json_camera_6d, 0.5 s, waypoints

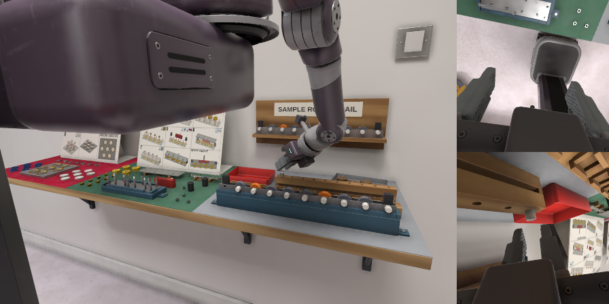R 175 41 821, -37 46 81, -88 10 -46, 22. L -304 -144 701, 4 97 24, 91 6 -40, 94. Base. Camera 326, -4 -97 -24
{"right": {"position": [0.175, 0.041, 0.821], "rotation": [0.294, 0.882, -0.368, -0.881, 0.102, -0.461], "gripper": 0.022}, "left": {"position": [-0.304, -0.144, 0.701], "rotation": [0.408, -0.230, 0.884, 0.912, 0.064, -0.405], "gripper": 0.094}, "base": [0.000, 0.000, 0.000]}

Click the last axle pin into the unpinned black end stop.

{"right": {"position": [0.173, 0.044, 0.821], "rotation": [0.342, 0.881, -0.327, -0.858, 0.151, -0.490], "gripper": 0.022}, "left": {"position": [-0.304, -0.144, 0.701], "rotation": [0.408, -0.231, 0.883, 0.912, 0.064, -0.404], "gripper": 0.094}, "base": [0.000, 0.000, 0.000]}
